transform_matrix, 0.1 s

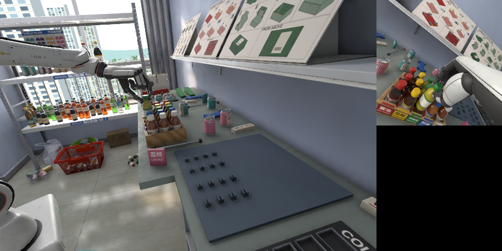R 641 107 1031, 36 -18 -91, 81 -42 40, 20, tips 20 43 176, 33 85 177, 9 83 178, -14 60 80, -31 60 72. Base. Camera 291 -667 1219, 55 74 -39, 78 -63 -8
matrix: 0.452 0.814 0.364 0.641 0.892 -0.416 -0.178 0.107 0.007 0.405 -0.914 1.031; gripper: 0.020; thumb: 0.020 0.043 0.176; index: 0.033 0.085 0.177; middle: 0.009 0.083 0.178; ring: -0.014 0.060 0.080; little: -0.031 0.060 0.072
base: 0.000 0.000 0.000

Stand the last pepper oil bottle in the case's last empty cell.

matrix: 0.453 0.814 0.364 0.641 0.891 -0.417 -0.177 0.107 0.008 0.404 -0.915 1.008; gripper: 0.005; thumb: 0.021 0.059 0.172; index: 0.032 0.078 0.175; middle: 0.008 0.075 0.174; ring: -0.015 0.060 0.080; little: -0.030 0.059 0.072
